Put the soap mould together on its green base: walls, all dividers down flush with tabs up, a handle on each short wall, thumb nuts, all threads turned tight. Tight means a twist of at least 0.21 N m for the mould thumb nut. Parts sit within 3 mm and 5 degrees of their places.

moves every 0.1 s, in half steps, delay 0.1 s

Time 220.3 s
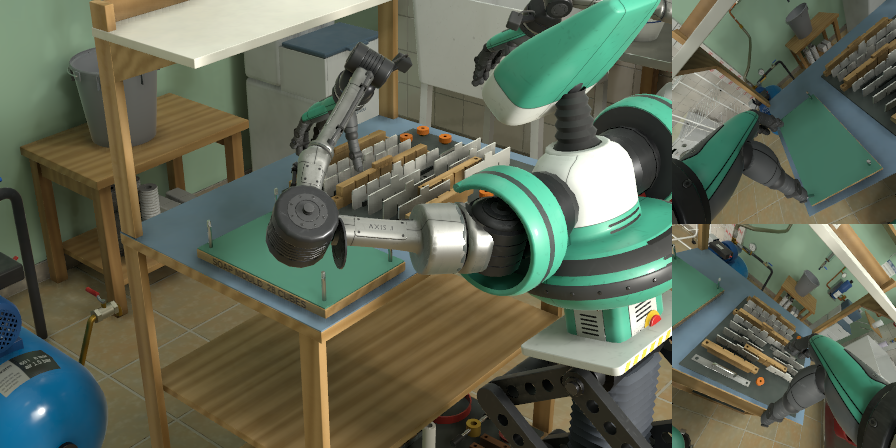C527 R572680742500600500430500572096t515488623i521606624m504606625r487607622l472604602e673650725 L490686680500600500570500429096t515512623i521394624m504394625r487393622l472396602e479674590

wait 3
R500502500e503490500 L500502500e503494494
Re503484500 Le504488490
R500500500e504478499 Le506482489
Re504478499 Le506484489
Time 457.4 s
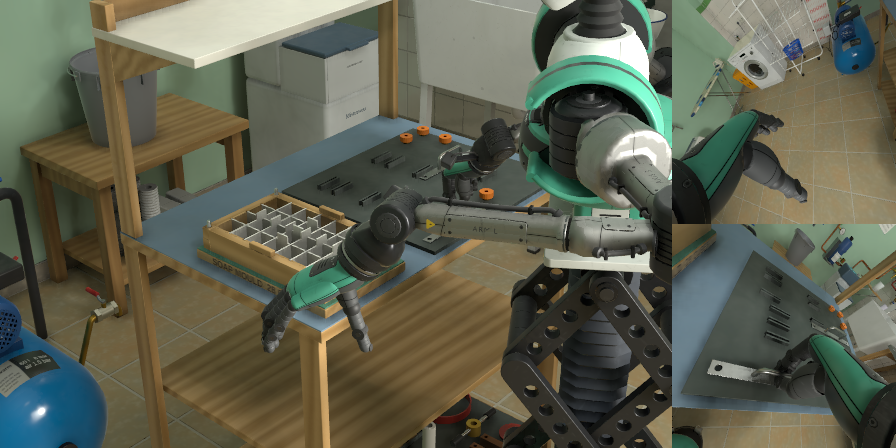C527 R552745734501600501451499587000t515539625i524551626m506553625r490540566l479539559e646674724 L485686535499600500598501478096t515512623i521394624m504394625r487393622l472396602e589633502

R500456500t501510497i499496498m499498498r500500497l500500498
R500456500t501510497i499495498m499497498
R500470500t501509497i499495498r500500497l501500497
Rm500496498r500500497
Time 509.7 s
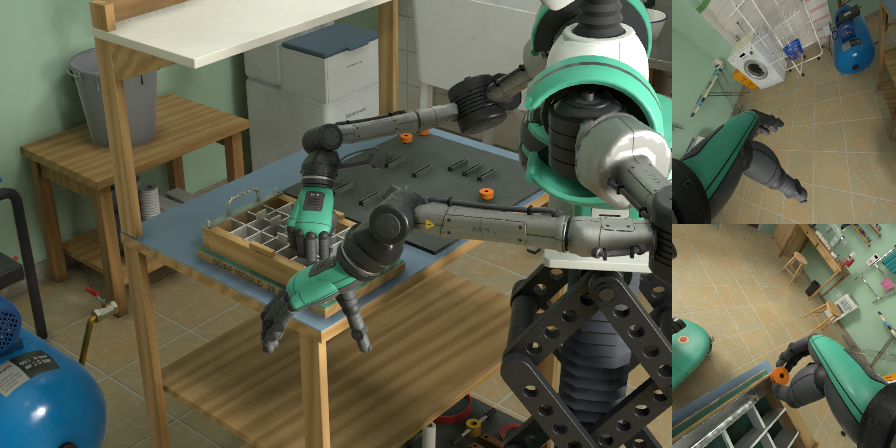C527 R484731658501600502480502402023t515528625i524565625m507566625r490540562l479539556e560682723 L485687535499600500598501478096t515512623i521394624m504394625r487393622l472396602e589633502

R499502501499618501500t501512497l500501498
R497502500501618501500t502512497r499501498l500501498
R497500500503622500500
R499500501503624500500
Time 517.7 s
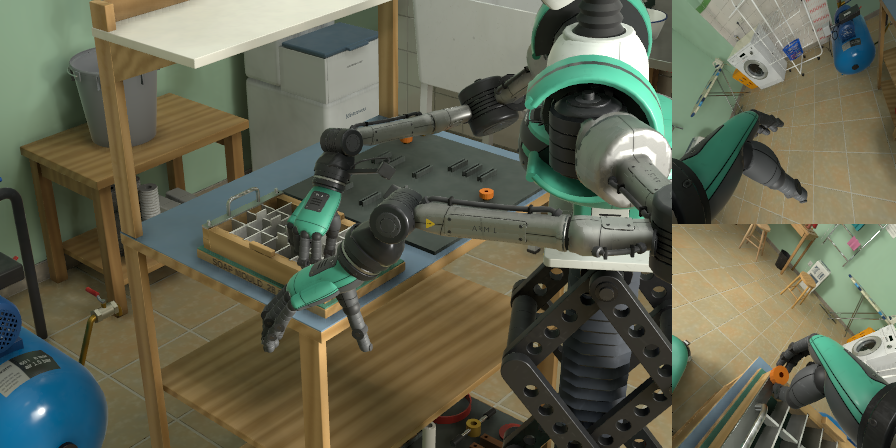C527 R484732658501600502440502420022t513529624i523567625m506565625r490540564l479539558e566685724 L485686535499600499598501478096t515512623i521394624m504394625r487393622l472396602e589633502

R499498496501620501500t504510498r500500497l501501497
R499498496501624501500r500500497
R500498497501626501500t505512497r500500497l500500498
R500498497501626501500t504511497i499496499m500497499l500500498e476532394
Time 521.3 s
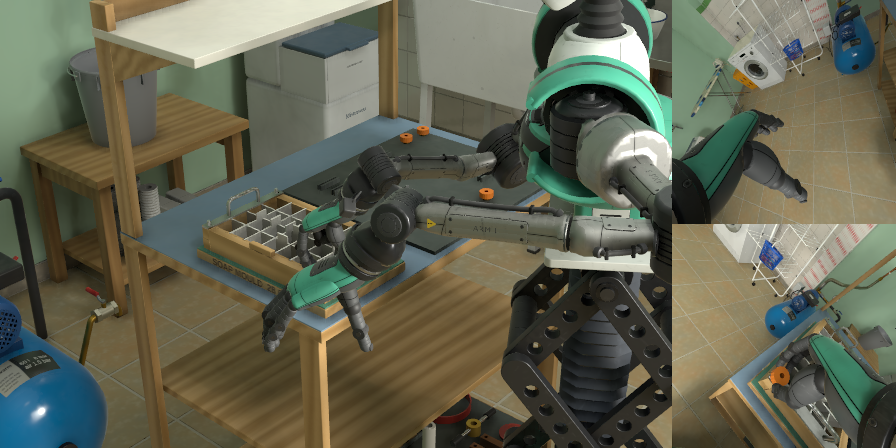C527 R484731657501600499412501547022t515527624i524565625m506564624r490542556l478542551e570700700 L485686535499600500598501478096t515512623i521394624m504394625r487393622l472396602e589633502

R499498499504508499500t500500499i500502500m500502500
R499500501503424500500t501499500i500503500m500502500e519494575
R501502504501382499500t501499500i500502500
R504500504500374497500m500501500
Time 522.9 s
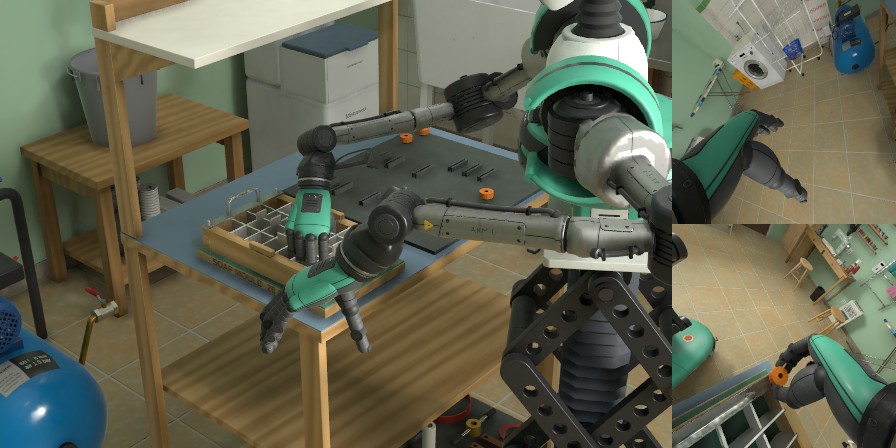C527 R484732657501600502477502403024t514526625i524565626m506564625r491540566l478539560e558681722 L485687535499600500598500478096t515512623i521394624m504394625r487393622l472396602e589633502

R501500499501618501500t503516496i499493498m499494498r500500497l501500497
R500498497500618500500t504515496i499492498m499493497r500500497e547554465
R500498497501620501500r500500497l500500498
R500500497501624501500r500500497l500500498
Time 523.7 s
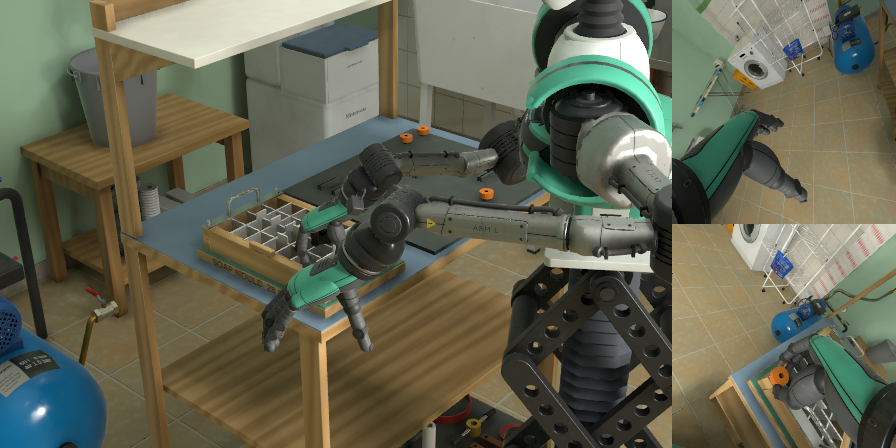C527 R484731658501600500407501537022t513527624i524564625m506564625r490540559l479540554e571700703 L485686535499600499598501478096t515512623i521394624m504394625r487393622l472396602e589633502

R499498496503554500500m500501500
R497498497503460500500t501499500i500502500m500502500r500500501
R499500501501396499500t501499500i500503500m500502500
R503500503500378497500t501499500e529480613
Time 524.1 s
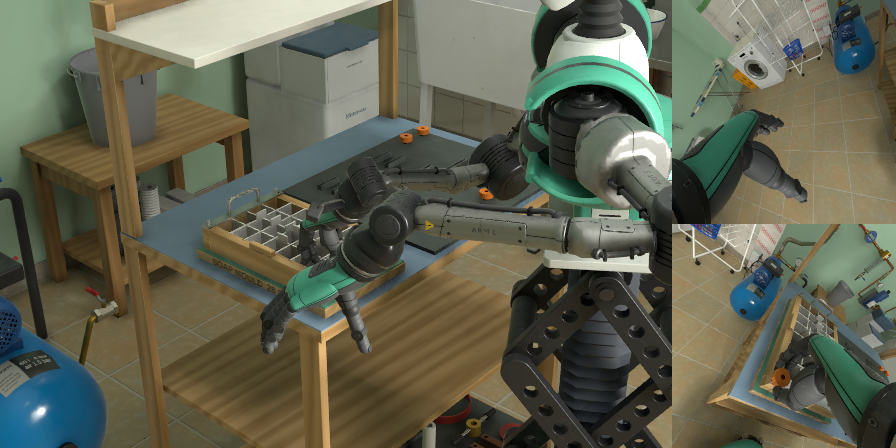C527 R484731657500600501426500567026t512524624i524566625m506566625r491540561l478540555e567700694 L485687535499600500598501478096t515512623i521394624m504394625r487393622l472396602e589633502

R503500503500374497500
R500500500499374499500
R499500499497376500500i500501500m500501500r500500502l500500501
R500500500497380500500t501500500m500502500l500500502
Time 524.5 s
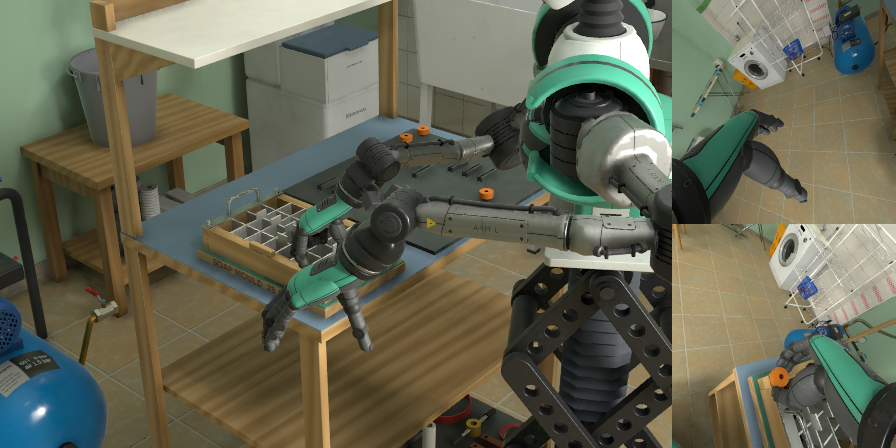C527 R484731657501600502401502485029t513523624i524568625m506567625r491540561l479540555e571694715 L485686535499600500598501478096t515512623i521394624m504394625r487393622l472396602e589633502

R500498503497382500500i500501500
R499498501496382499500r500500502l500500502
R499498501496380499500t501505500i500495500m501496501r499500504l501499503
R499498499497378497500i500495500m501496501
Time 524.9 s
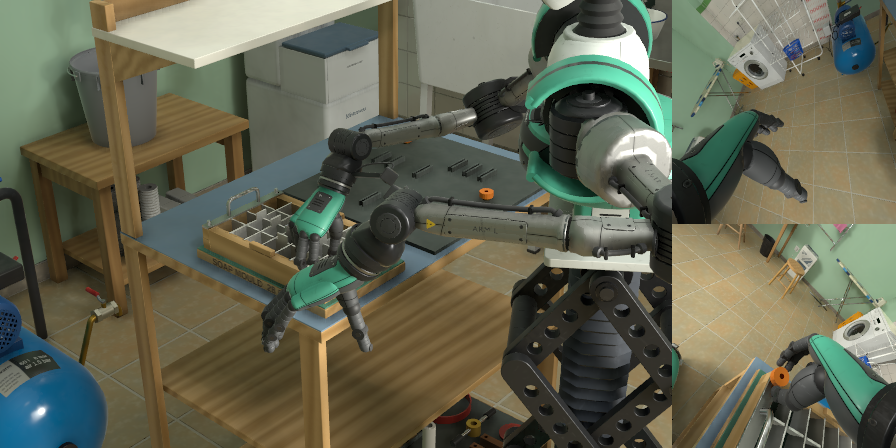C527 R484732658501600503445503417031t514523624i524569625m506569625r491540563l478540558e564684724 L485686535499600500598501478096t515512623i521394624m504394625r487393622l472396602e589633502

R499496499496402499500t501505500i500495500m500496500
R500496497496446499500t500501500i499498500m500499500
Rt499507498i499497499m500497499r500500499l500501499
Rt499513496i499494498m500495498r500500497l500500497
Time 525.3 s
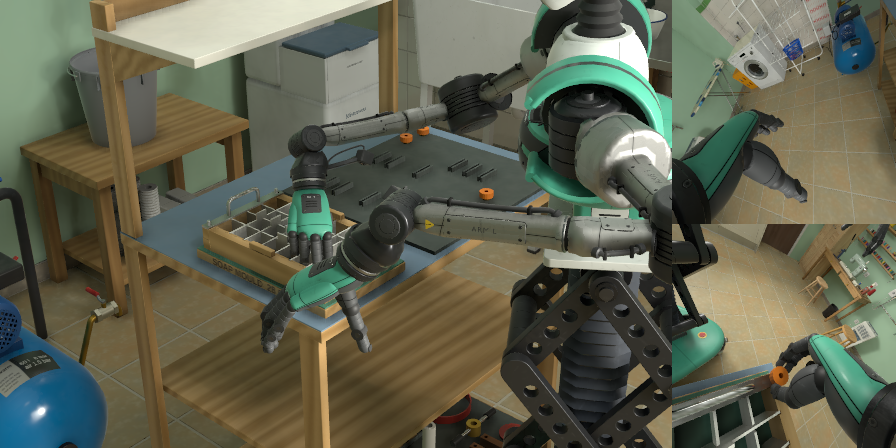C527 R484732657500600501507501400025t516526625i524566626m506565625r490540566l479539560e553679717 L485687535499600500598500478096t515512623i521394624m504394625r487393622l472396602e589633502

Rt499514496m500495498l501500497
R499500499501526499500m500495498r500500497l501500497
R500500500503574500500t500514496i499493498m500494497r500500497l501501497
R501500501503608503500t501515496m499494498r500500497
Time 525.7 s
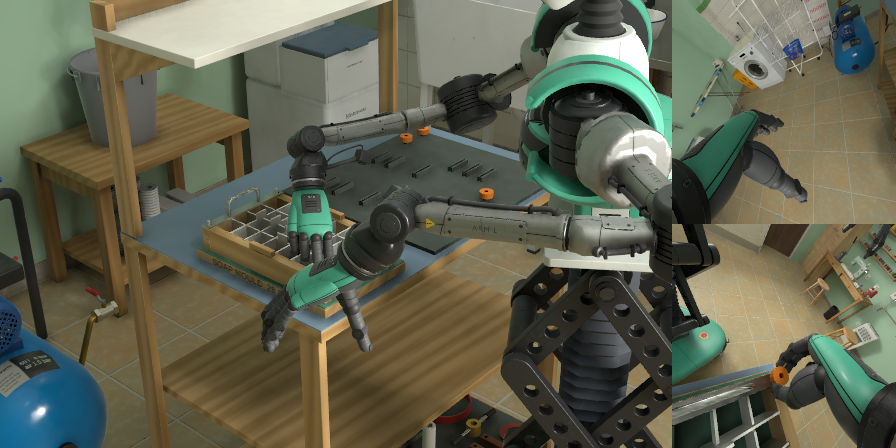C527 R484732658501600501502501400022t515527624i524565625m507564625r490540563l479539557e554679718 L485686535499600500598501478096t515512623i521394624m504394625r487393622l472396602e589633502

R501500499500618503500t501516496i499493498m499494498r500500497l500500498e576542525
R500500500499618501500r500501497l500500498e566552496
R499500499500618500500l500500498
R499500499501620501500
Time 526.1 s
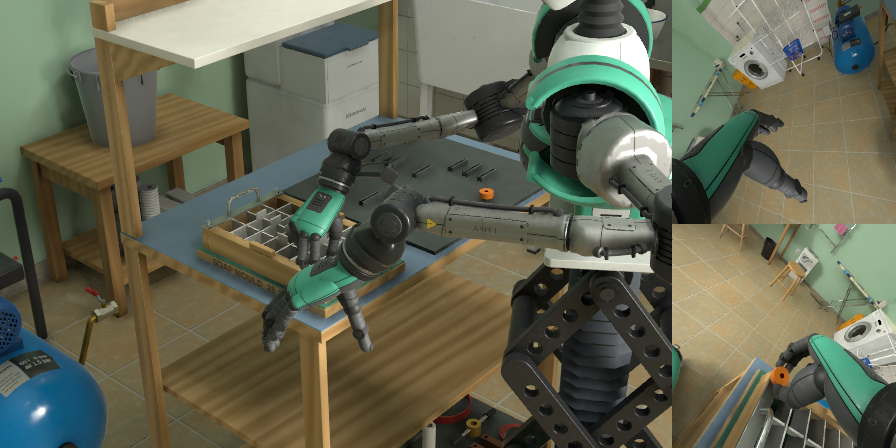C527 R484732658501600501430502429022t513528624i524565625m506564625r490540559l479540554e568687723 L486686535499600500598501478096t515512623i521394624m504394625r487393622l472396602e589633502

R499500499501622501500r500501498l500501498
R499500499501624501500
R497500500503626500500
R499500499503626500500t503510498i499496499m500496499e467522388
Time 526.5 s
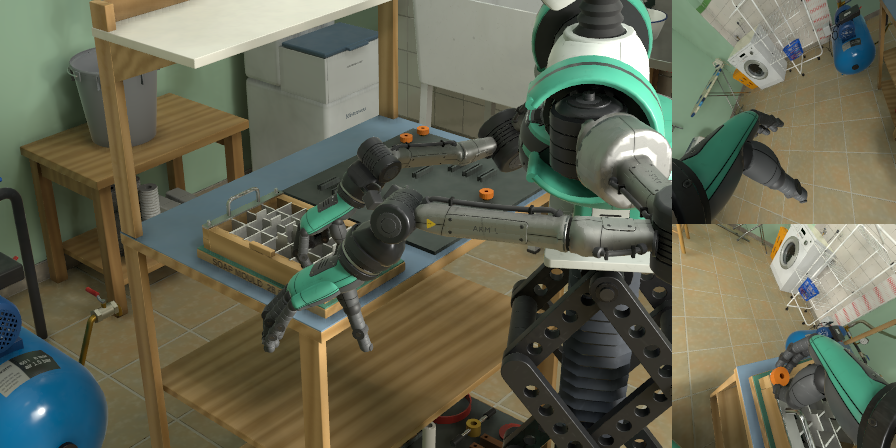C527 R484731657501600500400501506022t513528624i524564625m506564625r490541557l478541551e573697710 L485686535499600500598501478096t515512623i521394624m504394625r487393622l472396602e589633502

R499500499503626500500t501502500i500499500m500499500r500500501l500500501
R500498500504588499500t500499500i500501500m500501500
R500500500503498497500t501499500i500502500m500502500
R500502500503418497500t501499500i500503500m500502500e521494581
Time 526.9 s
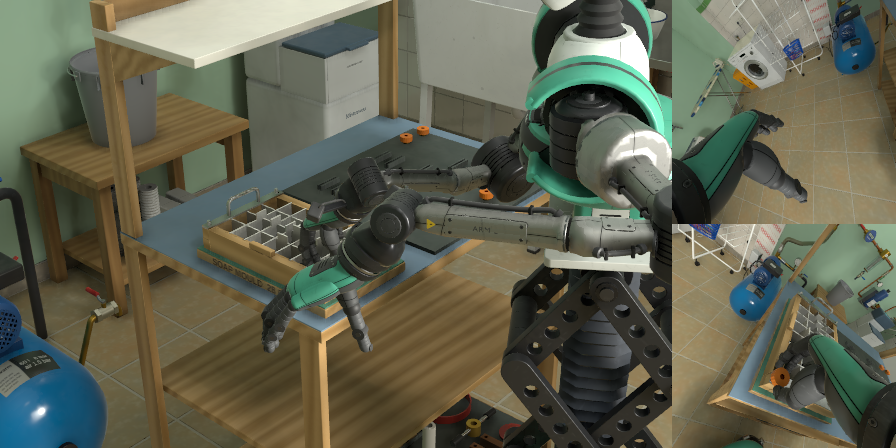C527 R484731657500600501435499576024t512526624i524564625m506565625r490541557l478541552e567700689 L485686535499600500598501478096t515512623i521394624m504394625r487393622l472396602e589633502

R503502503501382499500t501498500i500503500m500502500
R503500503500374497500i500503500m500502500
R501502501499374499500t499500499e513460609
R501500499499374499500t500500499m500501500r500500502l501499502
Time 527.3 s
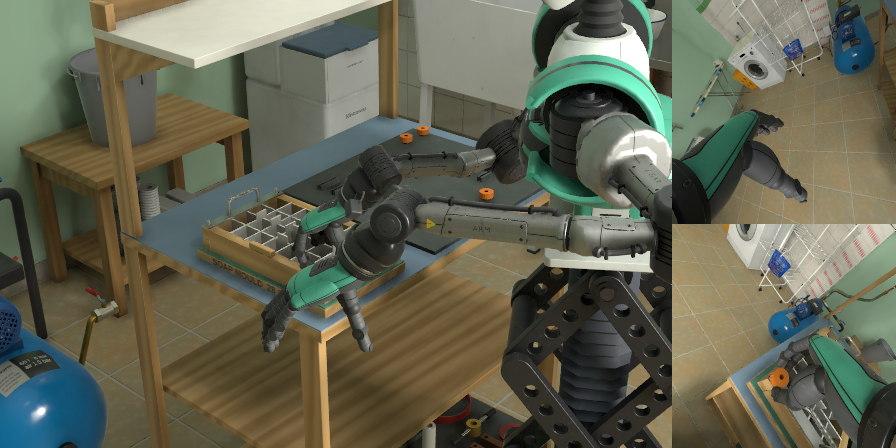C527 R484731657501600502401500517030t513523625i524568625m506568625r490541558l478541552e571698708 L485686535499600500598501478096t515512623i521394624m504394625r487393622l472396602e589633502

R501500499499378499500t501501500m500501500l501498503
R500498500497380497500l501498503
R500500503497382497500t502500500i499501500r500500502l501499503
R500498503497380497500t501503500i499497500m501497500r500499506l500500505
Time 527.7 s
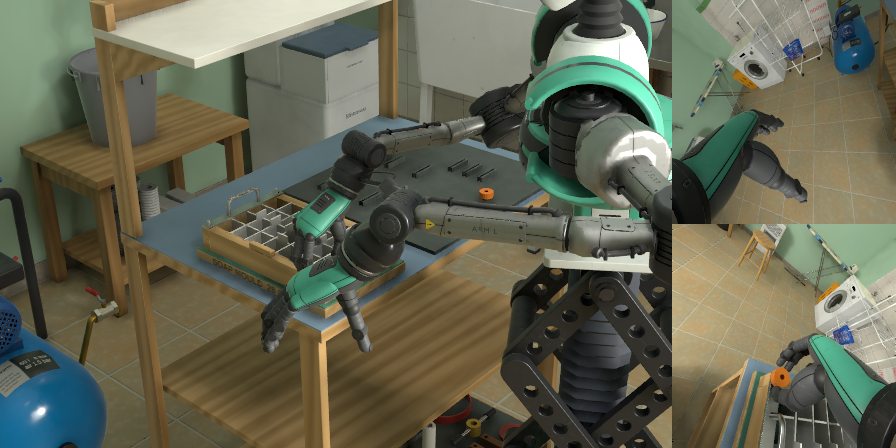C527 R484732657501600503423503436030t514524624i524569625m506569625r490541560l479539555e568687723 L485686535499600500598501478096t515512623i521394624m504394625r487393622l472396602e589633502

R500498500496378499500t501505500i500496500m501495500r500499506
R499496499496398499500i500496500m500495500
R499498499496482499500t500499500i500501500m500499500
R500500500499568499500t500506499i499498500m500498499r500500499l500500499
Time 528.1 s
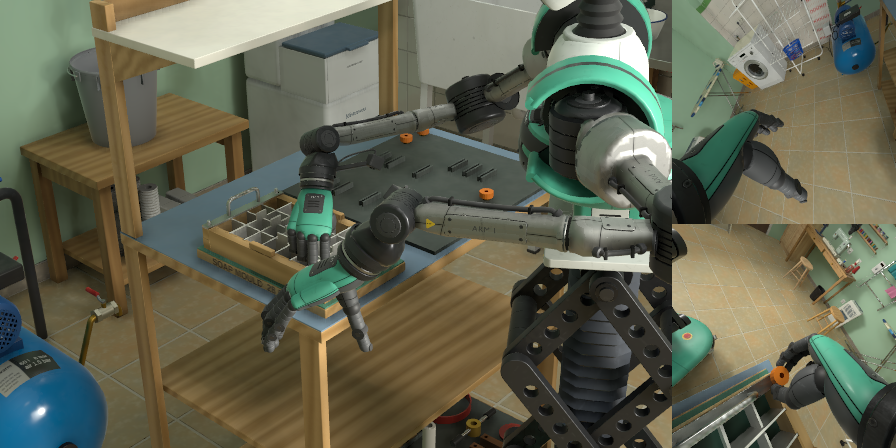C527 R484732658500600502493502400025t515526624i524566625m506565626r490540566l479539560e556680720 L485686535499600500598501478096t515512623i521394624m504394625r487393622l472396602e589633502

R503500500500612500500t501512497i499495499m500496498r500500497l501500497e571534528
R504498499500618500500t502516496i499492498m499494497e571548503
R503498497499618501500r500500497l501501497
R500500497500620503500t505515496i499491497m500493497r500500497l501500497
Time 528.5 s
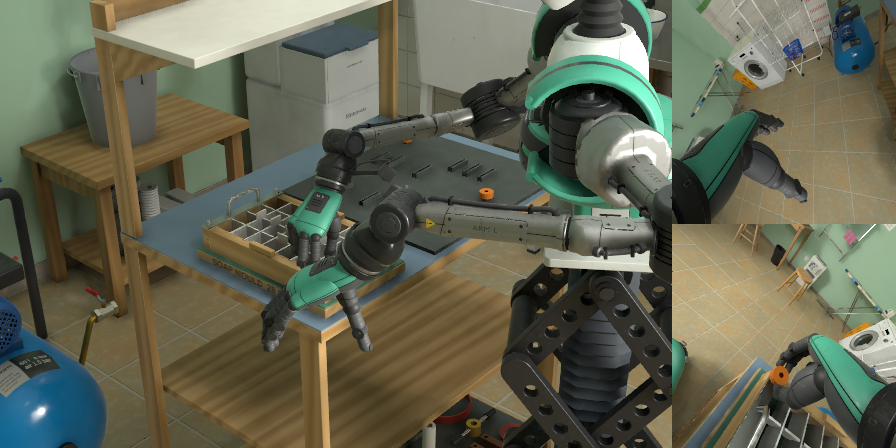C527 R484732658501600502436502423023t513528624i524566625m506564625r490540563l479539557e566686723 L485686535499600499598501478096t515512623i521394624m504394625r487393622l472396602e589633502

R499498496501622501500m500493498r500500497l500500498
R500498497501624501500t507515496r500500497l500500498
R500498497501626501500t509515496i499493498r500500497l500500498
R501498496503626500500t509512497i499495499m500495498e474530390
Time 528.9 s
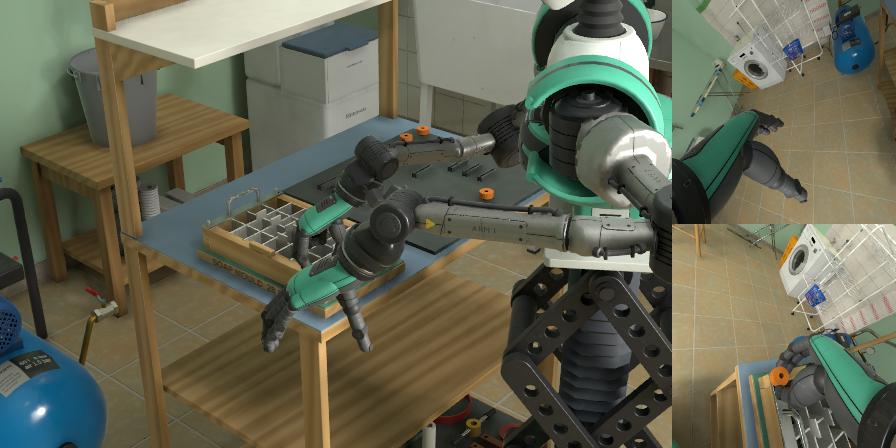C527 R484732658501600501400501497020t509528623i524564624m506563624r491540560l479539554e573696712 L485686535499600500598501478096t515512623i521394624m504394625r487393622l472396602e589633502

R499500499500500500500t505504500i499498500m500500499r500500501l500500501
Rt502498501i499500500m500502501
R500498500t502498501i500501500m500504501
Rt499498500i500501500m500504501
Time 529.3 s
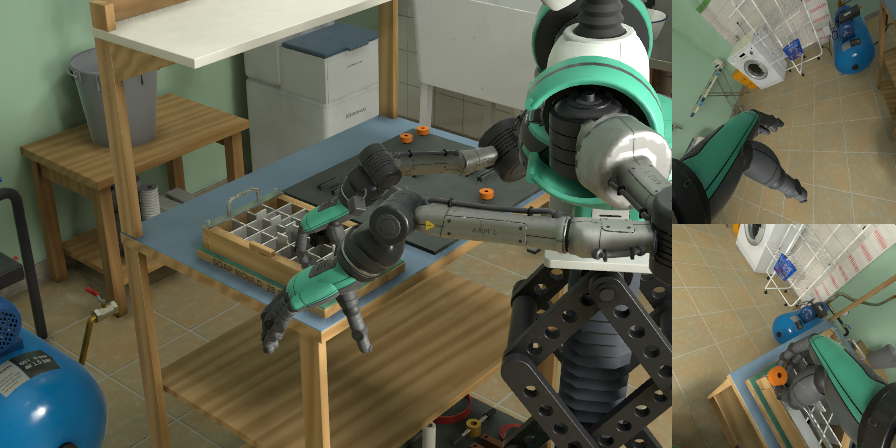C527 R484732658501600500402500520021t510527624i524565625m506562624r491540560l479539554e573698707 L485687535499600500598501478096t515512623i521394624m504394625r487393622l472396602e589633502

Rt500498500i500502500m500504500
Rt500498500
hold
Rt502499500m500502500r500500501l500500501
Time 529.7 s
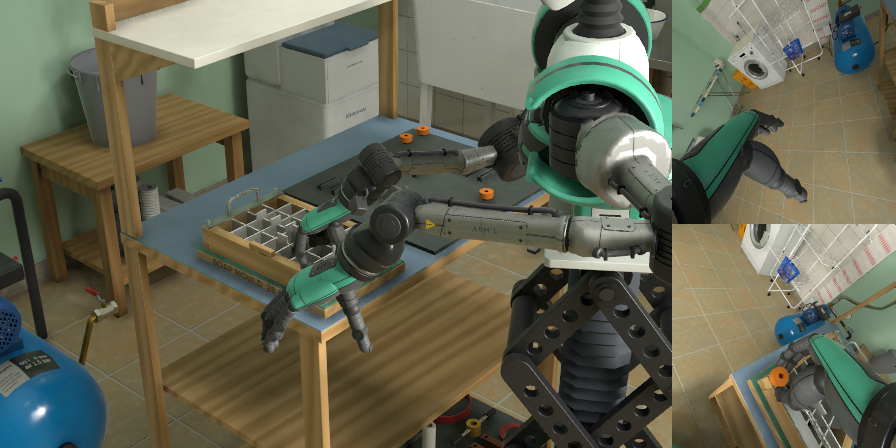C527 R484732658501600500402501520027t509525624i524567625m506567624r491540560l479539555e572698707 L485687535499600500598501478096t515512623i521394624m504394625r487393622l472396602e589633502

Rt504499500i500501500r500500502l500500502
R501500499t505499500m500502500l501499502
R501498496503500500500t504501501m500501501r499500505l500500504
R500498494t503505501i500496501m500497501
